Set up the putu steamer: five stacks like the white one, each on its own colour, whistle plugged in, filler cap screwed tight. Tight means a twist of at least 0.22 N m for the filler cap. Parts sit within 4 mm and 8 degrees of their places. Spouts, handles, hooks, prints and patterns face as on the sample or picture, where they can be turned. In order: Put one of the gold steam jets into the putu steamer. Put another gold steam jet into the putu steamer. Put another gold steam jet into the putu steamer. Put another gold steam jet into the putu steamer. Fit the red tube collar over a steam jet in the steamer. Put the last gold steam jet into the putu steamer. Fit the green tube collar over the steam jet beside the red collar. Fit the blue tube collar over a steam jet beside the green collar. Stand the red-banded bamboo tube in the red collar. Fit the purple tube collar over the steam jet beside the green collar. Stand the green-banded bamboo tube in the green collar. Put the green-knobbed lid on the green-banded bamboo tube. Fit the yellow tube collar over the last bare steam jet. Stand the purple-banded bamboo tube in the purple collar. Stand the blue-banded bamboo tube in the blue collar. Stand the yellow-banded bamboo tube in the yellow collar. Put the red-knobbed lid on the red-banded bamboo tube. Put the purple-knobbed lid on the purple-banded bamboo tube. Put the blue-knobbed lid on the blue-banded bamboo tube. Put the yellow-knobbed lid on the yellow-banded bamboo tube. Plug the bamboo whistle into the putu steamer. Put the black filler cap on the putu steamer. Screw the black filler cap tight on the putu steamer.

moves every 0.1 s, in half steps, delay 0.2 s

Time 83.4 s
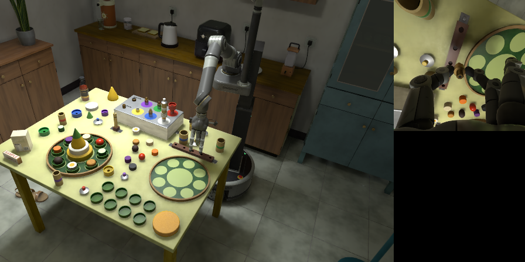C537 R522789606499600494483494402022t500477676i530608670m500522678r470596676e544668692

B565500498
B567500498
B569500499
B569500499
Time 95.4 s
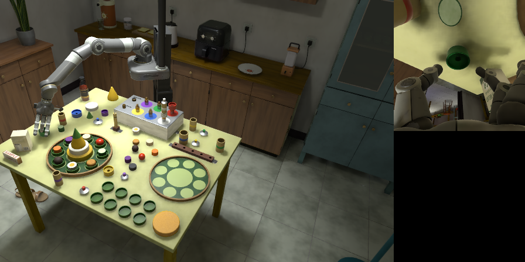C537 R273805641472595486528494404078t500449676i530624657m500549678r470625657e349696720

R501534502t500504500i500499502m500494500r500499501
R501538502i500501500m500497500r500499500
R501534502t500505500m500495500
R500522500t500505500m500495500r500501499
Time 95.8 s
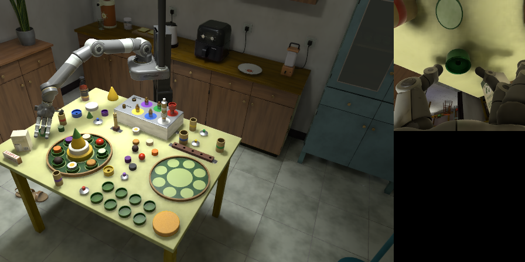C537 R273811641472595486528494404073t500450676i530625657m500547678r470624657e348699719

R500510500t500505500
Rt500505500m500495500
Rt500499500m500495500
R500500500t500501500m500499500
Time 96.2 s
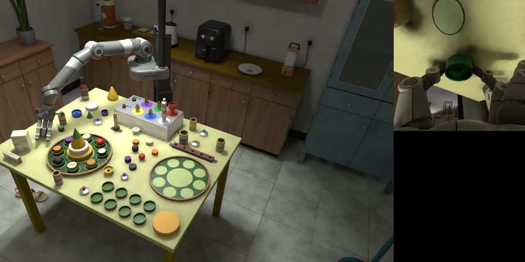C537 R273815641472595486528494404064t500455676i530625657m500542678r470622660e348703718

Rt500504499i500498501m500495499r500501499
Rt500509499i500495505m500490498r500497502
Rt500510499i500491507m500487498r500493506
Ri500491507r500492506
Rt500510499i500492506m500486498r500494505
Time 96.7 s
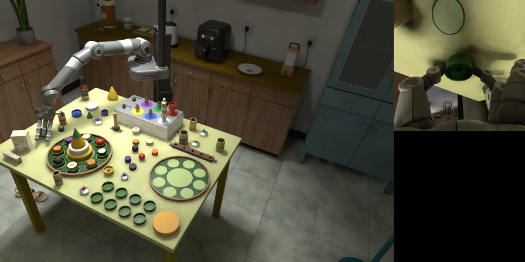C537 R273815641472595486528494404060t500456676i530620661m500540678r470619662e348703718

R498498501i500492505r500495504
Ri500492505r500494504
Ri500492505r500496502
Ri500492505
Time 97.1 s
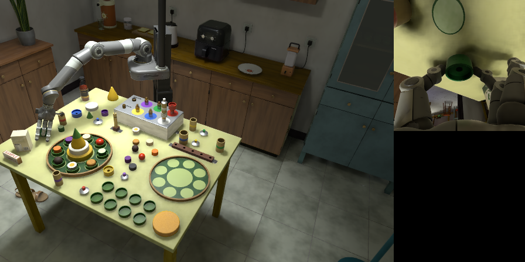C537 R273815641472595486528494404059t500457676i530609669m500540678r470611668e348703718

hold
R501492502
R503478501
R511460504
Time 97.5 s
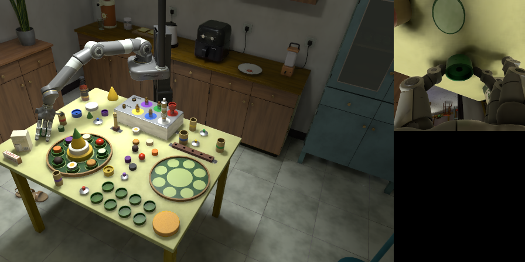C537 R273815641472595486528494404059t500458676i530601674m500540678r470602674e348703719

R526444508500502500500
R546432515500504500500
R566430521500506500500
R579436524500508500500
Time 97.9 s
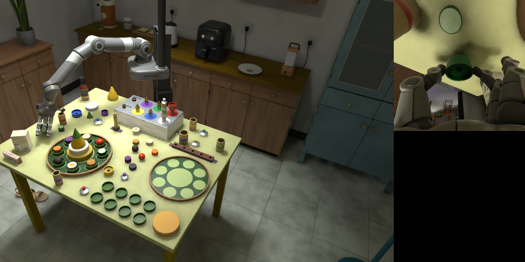C537 R277805642471595486527494404059t500458676i530601674m500540678r470602674e350694720

R585444528502510499500
R589452528501510497500
R594458528501510497500
R597464531502510499500
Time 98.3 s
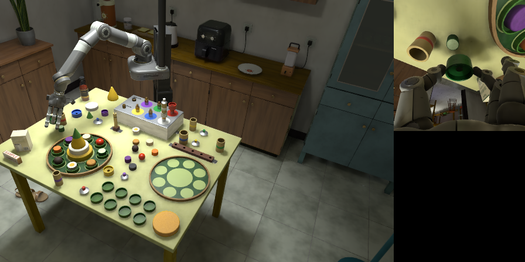C537 R294792648470595487521494403059t500458676i530601674m500540678r470602674e360672723

R597468531502510499500
R599472530502512499500
R597474531502512499500
R599476530504510498500
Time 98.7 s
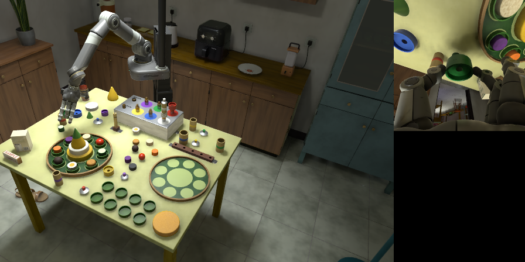C537 R315784655469595489514493401059t500458676i530601674m500540678r470602674e375656726

R599478530504510498500
R599480530502510499500
R600482532502512499500
R602482531502512499500
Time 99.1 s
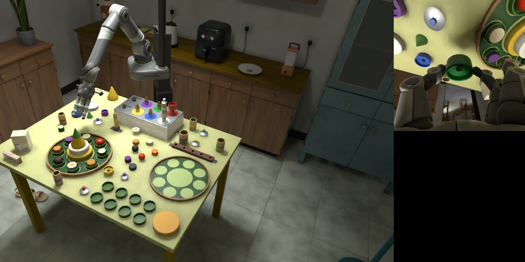C537 R337778662469595492506494400059t500458676i530600674m500540678r470602674e390646730

R599484530502510499500
R601484530502510499500e557476525
R599484530502510499500
R602486531502510499500
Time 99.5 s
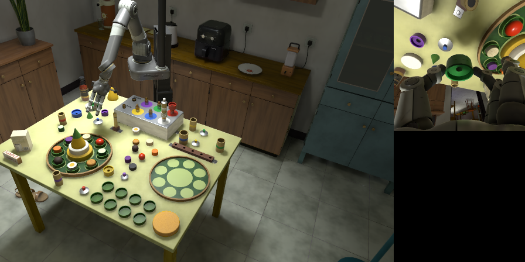C537 R359775669469595495498494400059t500458676i530600674m500540678r470602674e403639736

R600486532502512499500
R599486530502512499500
R599488530502510499500
R599488530500510500500
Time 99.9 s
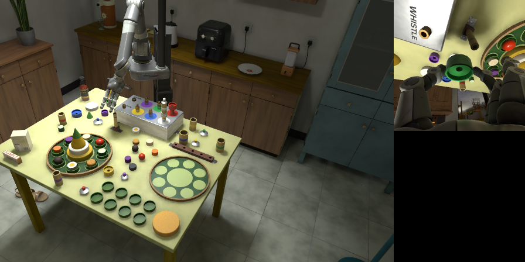C537 R382771676468595498489494401059t500458676i530600674m500540678r470602674e414634743

R600486532500510500500
R600486532502510499500
R599488530502510499500
R601490530502510499500
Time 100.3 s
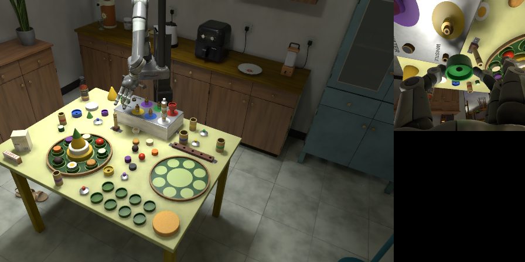C537 R404768683468595500482493402059t500458676i530600674m500540678r470602674e420631750

R601488530501510497500
R599488530501510497500
R600490532500510500500
R597494531500510500500e512504492
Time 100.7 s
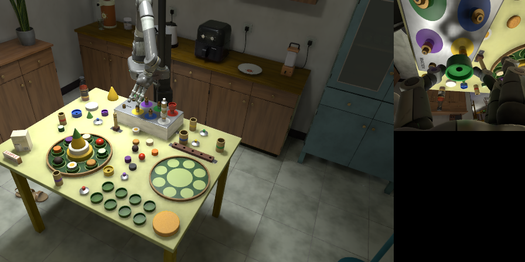C537 R426766690468595502474494404059t500458676i530600674m500540678r470602674e425630754

R594498530502510499500e509508485
R581504525501510497500e511510480
R566516521501506497500e514512476
R542522512502504499500
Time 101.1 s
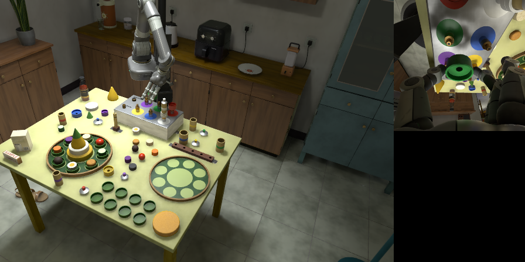C537 R448765697468595505467494406059t500458676i530600674m500540678r470602674e429631753

R520526506
R508522503499502498500
hold
hold
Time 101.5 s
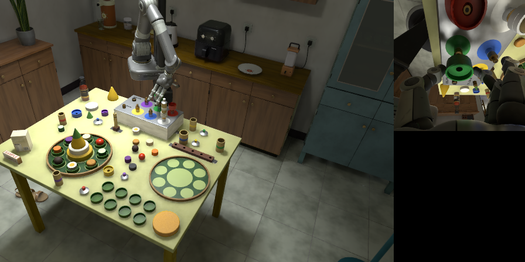C537 R456770699468595506464494407059t500458676i530600674m500540678r470602674e433634748

R500498500
hold
R500504500
R500512500
R500518500
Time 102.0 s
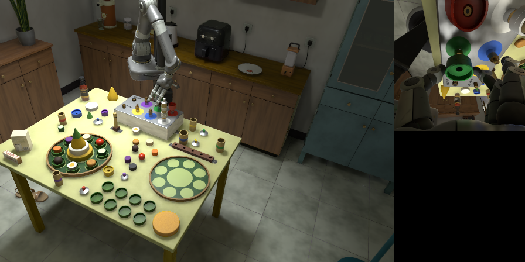C537 R456771699469595506463494407059t500458676i530600674m500540678r470602674e433634747

R500516500
R500512500
R500510500
R501512502
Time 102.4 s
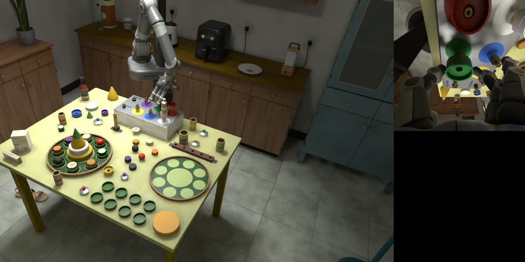C537 R456774699469595506463494407059t500458676i530600674m500540678r470602674e434635745

R501512502
R500512500
R500512500
R500508500
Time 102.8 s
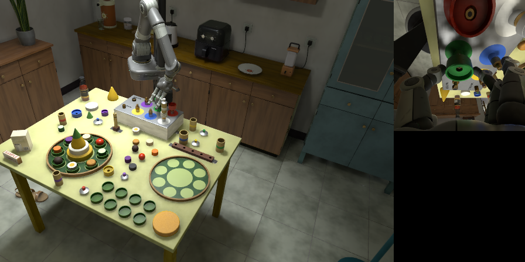C537 R456777699469595506463494407059t500458676i530600674m500540678r470602674e435636743

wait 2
Rt500504499m500492499r500503498
R501500502t500500501m500499500r500501500
Rt500498500m500501500
R498498501t500497500m500503500
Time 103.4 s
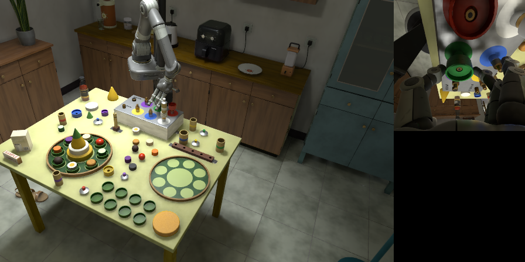C537 R456778699469595506463494407060t500457676i530600674m500540678r470601674e435637742

R496486500t500496500m500504500
R491470500500498500500t500500499i500502499m500501500
R476458495500496500500t500492500i500511493m500508500r500510493
R458454490499494498500t500492500i500514491m500508500r500512492
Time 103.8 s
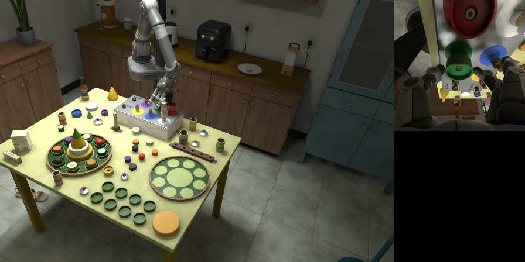C537 R456777699469595506464494407066t500454676i530600674m500543678r470602674e435636743

R434460484500492496500i500514490r500512492
R412470480500490496500i500514490r500512491
R401482478498488496500i500510492
R397494480498488495500i500507494r500506495
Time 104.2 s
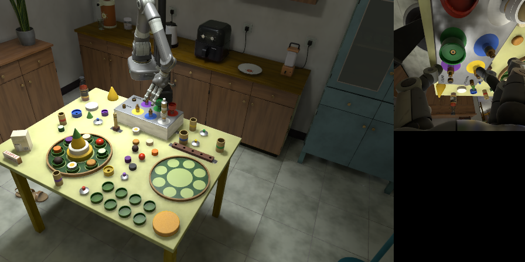C537 R447768697471596504468494405080t500448676i530613666m500551678r470613667e428631751

R396502483498488495500r500505495
R394508484498486495500i500502498
R395512485498486495500r500504497
R396516487498488495500
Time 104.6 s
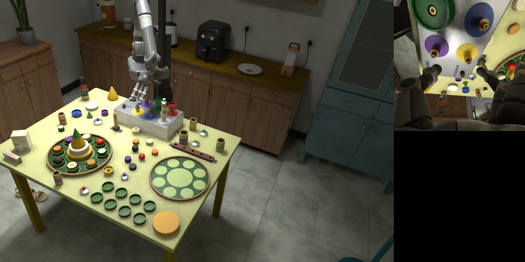C537 R425766692475597500477494403082t500446676i530623658m500552678r470621660e419628757

R396520492498488496500
R396522493500488496500
R397524495499488494500
R397526495498488495500
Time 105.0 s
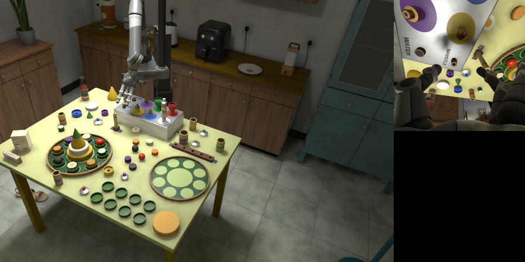C537 R401770689479598497487494401082t500446676i530624657m500552678r470624657e412628757

R396528498498488495500
R398530502498488495500
R399530503500488496500
R398530506500486496500
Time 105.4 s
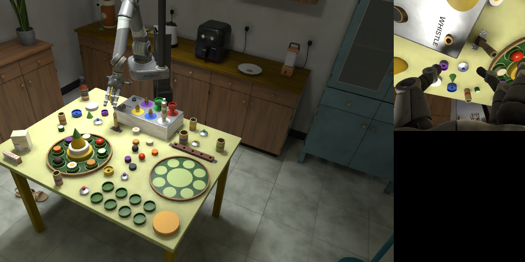C537 R378776688485599495496494400082t500446676i530624657m500552678r470625657e402630752

R398532508499486494500
R399534510498488495500
R400534512498488496500e431532491
R401532513500488496500
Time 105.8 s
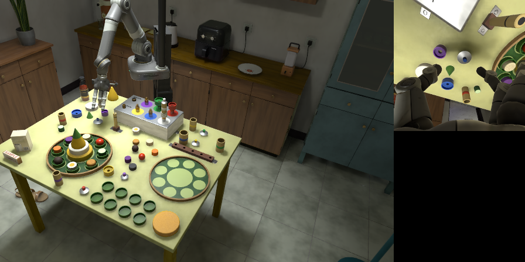C537 R356783689490599494506495400082t500446676i530624657m500552678r470625657e387635748

R403534517500488496500
R400536521500488496500
R402538522500488496500
R406538520499488494500
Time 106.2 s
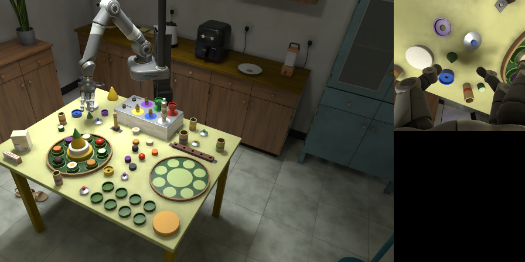C537 R333790692495600493515494401082t500446676i530624657m500552678r470625657e370643748

R418538521500490496500
R432538519501492497500
R457534512501494497500
R480528504
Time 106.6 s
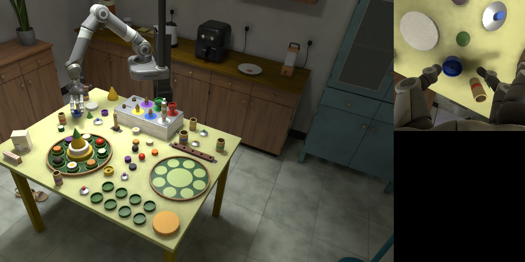C537 R313799697501600494524494403082t500446676i530624657m500552678r470625657e353654751

R493516503
hold
hold
hold
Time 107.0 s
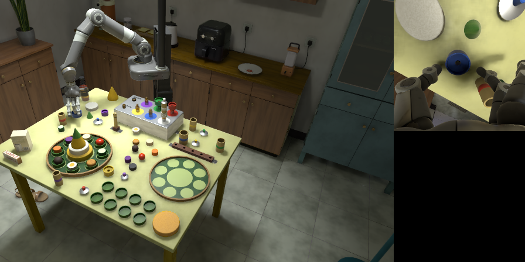C537 R306805699502600494527494404082t500446676i530624657m500552678r470625657e347661751

R500510500
R500522500t500501500m500499500
R500532500t500504500i500498502m500494500r500498502
R500536500t500503500i500501500m500497500r500500501
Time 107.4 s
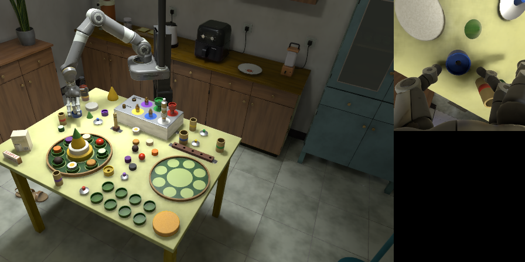C537 R307806699502600494527494404082t500446676i530624657m500552678r470625657e346661751

R500532500t500505500m500495500
R500522500t500505500m500495500
Rm500495500
R500502500t500505500m500495500
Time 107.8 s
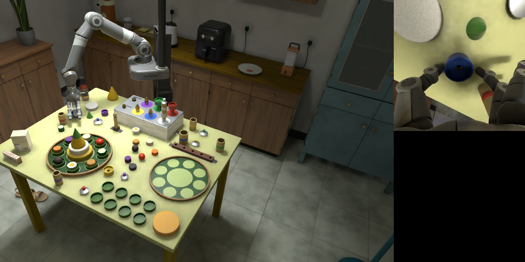C537 R306813699502600494527494404075t500449676i530625657m500548678r470625657e344666749

Rt500505500m500495500
Rt500500499m500495500
Rt500503499i500501499m500495499
Rt500506499i500498502m500490498r500497502
R500498500t500510499i500494505m500487498r500493506
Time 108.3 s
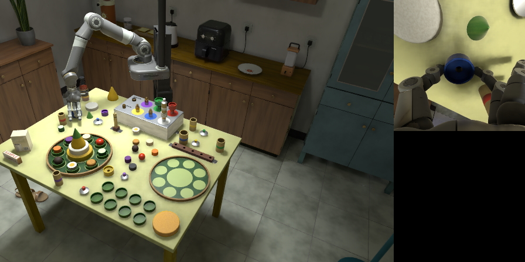C537 R306815699502600494527494404066t500453676i530623659m500542678r470624658e343666748

R500484500i500491507r500491507
R504468500t500511499i500491507m500486498r500493505
R519448498i500494504r500494504
R537434495i500497502
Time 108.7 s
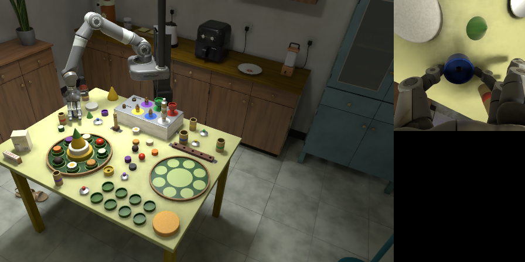C537 R307813699502600494527494404064t500454676i530613666m500541678r470613666e344666749

R556428488m500485497r500501499
R575430486
R585436484500500500500
R591442484
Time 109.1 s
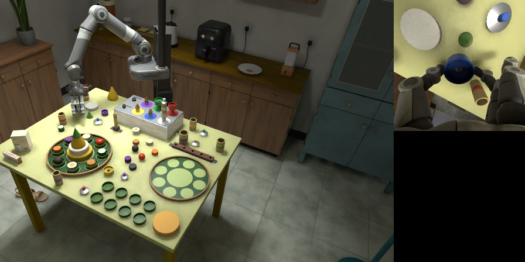C537 R316798697501600494527494404063t500455676i530606672m500542678r470604673e352655751

R595448482
R595454482
R597458483502502499500
R599460482
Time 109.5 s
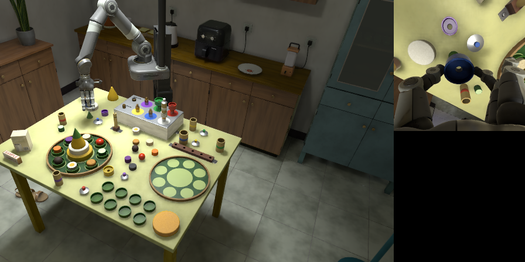C537 R337786693501600494527494404063t500455676i530606672m500542678r470603673e367643753

R601464481
R601466481
R601468481499500498500
R603470481
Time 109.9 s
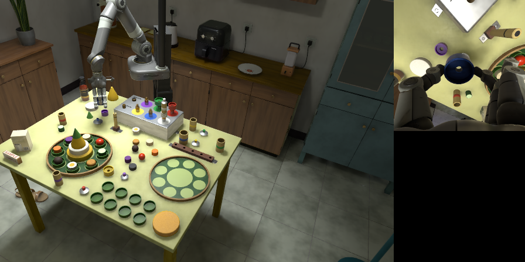C537 R359777689501600494526494403063t500455676i530606672m500541678r470603673e381635754

R604474482
R603476481
R603478481501502497500
R603480481
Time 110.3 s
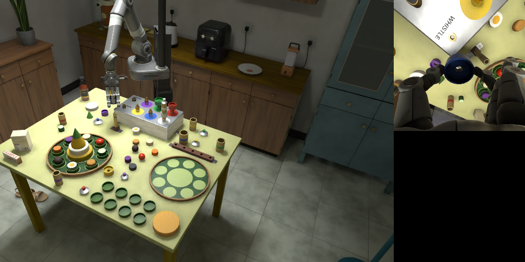C537 R382771685501600494525494403063t500455676i530606672m500541678r470603673e393631756

R605482480
R606484482
R606488482
R605490480
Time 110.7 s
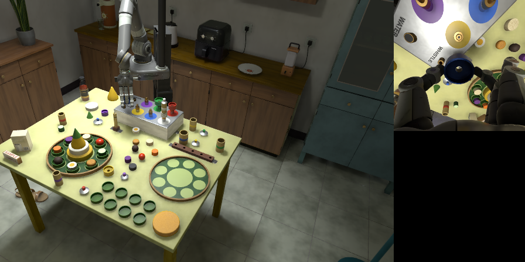C537 R406767680501600494524494403063t500455676i530606672m500541678r470603673e401629756

R605496480
R603502481500502500500
R591508484
R571516488e526512469
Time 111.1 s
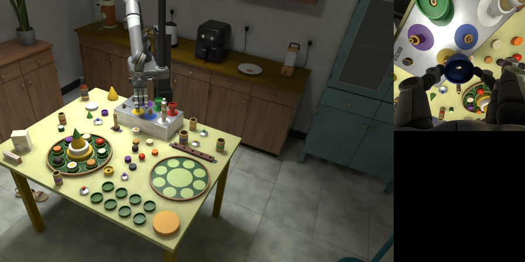C537 R429765676501600494524494403063t500455676i530606672m500541678r470603673e406630752

R543522494
R523522497
R508514499
hold
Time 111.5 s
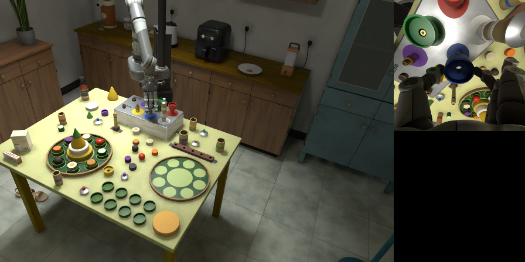C537 R443769674501600495523495403063t500455676i530606672m500541678r470603673e412633745

hold
R499508503
R501518502
R500518500
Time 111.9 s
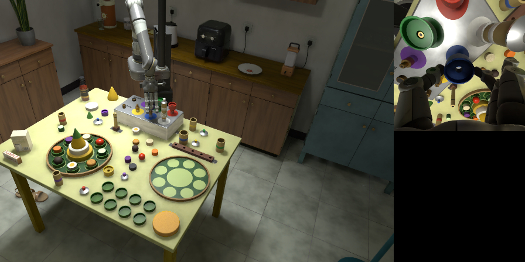C537 R443771674501600494523494403063t500455676i530606672m500541678r470603673e412634743

R500512500
R498510501
R498512501
R500512500
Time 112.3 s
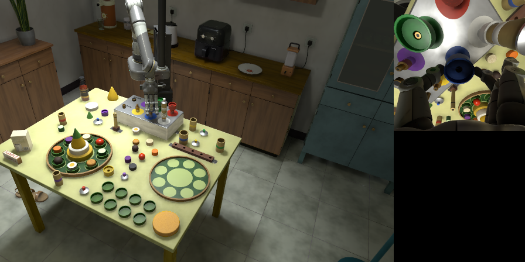C537 R443775674501600494523494403063t500455676i530606672m500541678r470603673e412635741

R500512500
R501510502
R501510502
hold
